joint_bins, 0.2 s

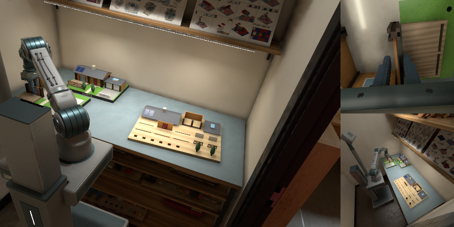R joints -60 57 -8 64 8 60 -39, 426 551 70, 0 1 -100, -100 -2 0, 21. Torso joints 546. Base. Camera -572 -520 854, 82 17 -55, 29 -94 15

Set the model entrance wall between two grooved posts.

128 126 128 128 128 130 128 49 128 128 128 128
